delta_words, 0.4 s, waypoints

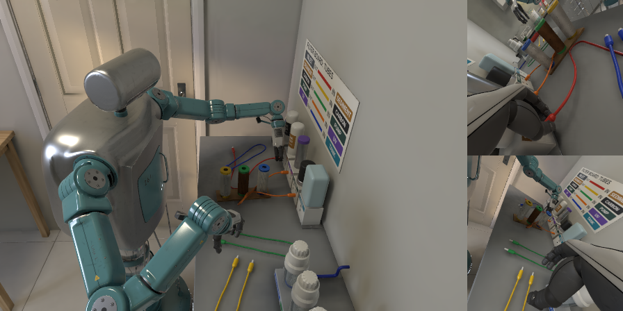R 6 743 627, 0 100 -1, 55 1 83, 58, tips 15 10 124, 21 83 125, 4 83 125. L 232 881 1233, 14 99 1, -4 0 100, 8, tips 16 -37 124, 20 -60 125, 5 -60 125. Base. Camera 928, 2 58 81, 100 -3 0

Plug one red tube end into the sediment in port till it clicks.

R right 0 open 1t500500500i500500500m500500500 L right 6 up 3 away 2 tipright 1 close 8t503464480i499525488m500515493 B500500500
